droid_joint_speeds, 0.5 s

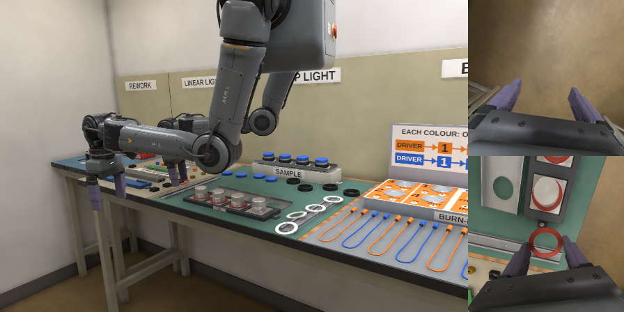R joints 16 0 -7 76 -3 -98 7, 505 -207 72, -9 -5 -99, -4 100 -5, 63. L joints 13 -3 -2 91 -11 -104 13, 500 199 132, 0 0 -100, 0 100 0, 94. Torso joints 569. Base. Camera -195 994 450, 36 -91 -21, -93 -35 -6

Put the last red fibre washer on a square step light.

[-0.61, 0.05, -0.17, 0.77, 0.04, -0.11, 0.14, 0.36, 0.00, 0.00, 0.00, 0.00, 0.00, 0.00, 0.00, 0.00, 0.000, 0.000, 0.000, 0.000]
